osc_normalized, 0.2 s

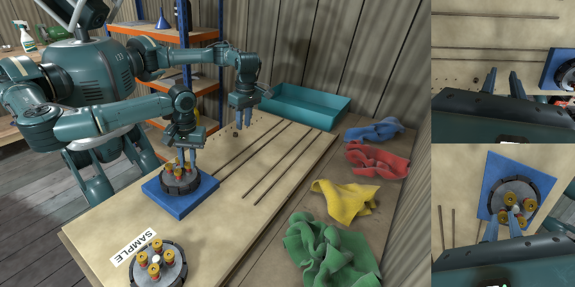R 490 6 122, 0 0 -100, -86 -52 0, 21. L 523 247 163, 1 -1 -100, -20 -98 1, 28. Base. Camera 917 -359 567, -54 63 -56, 76 65 -1

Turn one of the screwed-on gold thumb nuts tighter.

[0.000, 0.000, 0.000, -0.013, 0.005, -0.715, 1.00, 0.000, 0.000, 0.000, 0.000, 0.000, 0.000, 0.49, 0.000, 0.000, 0.000]
